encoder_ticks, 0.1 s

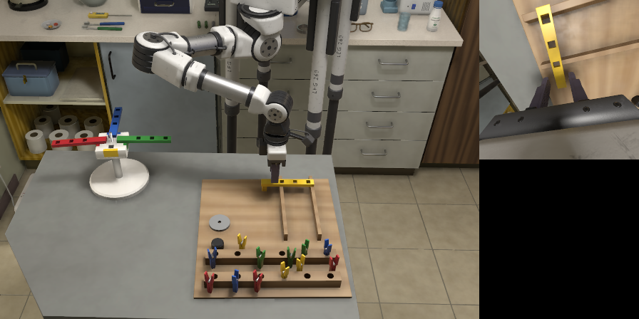R joints 34 102 -97 135 -86 77 -17, 527 182 74, 0 0 -100, 90 44 -1, 36. Torso joints 677. Base. Camera 1532 569 1030, -69 -34 -64, -44 90 0
2437,3206,947,3583,1069,2925,1858,36,677,0,0,2048

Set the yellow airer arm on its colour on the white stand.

2433,3194,919,3583,1040,2914,1863,36,677,0,0,2048
